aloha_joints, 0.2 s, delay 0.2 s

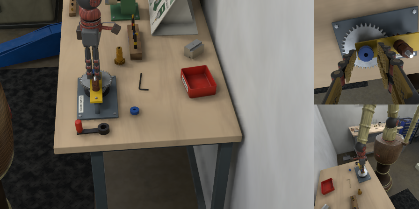R joints -7 19 41 98 0 23 -145, 512 56 103, -1 0 -100, -47 -88 1, 42. Torso joints 409. Camera 69 -1293 1181, 34 67 -66, 90 -44 1
[-0.116, 0.326, 0.720, 1.703, -0.008, 0.398, -2.524, 0.32, 0.409]

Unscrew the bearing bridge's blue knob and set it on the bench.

[-0.114, 0.320, 0.728, 1.702, 0.002, 0.390, -1.616, 0.32, 0.409]
